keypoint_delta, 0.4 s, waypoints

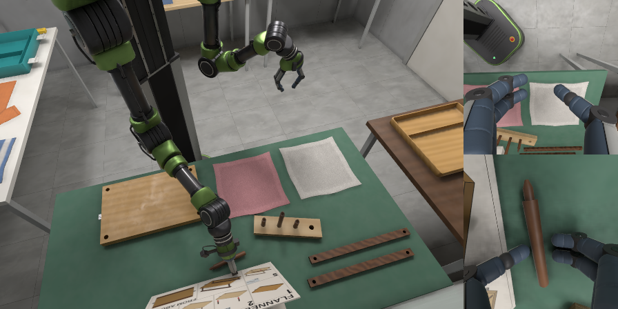R -49 971 249, 4 99 -10, -36 11 93, 27, tips 0 -22 129, 12 21 131, -12 21 131. L 205 705 873, 0 100 0, 99 0 14, 36, tips 0 27 145, 12 -26 147, -12 -26 146. Base. Camera 1773, -3 80 60, 100 4 0

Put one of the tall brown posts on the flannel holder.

R500503498493506518490497527t500500500i500500500m500501500 L500500500504500500495500499t500500500i500500499m500500500 B500500500
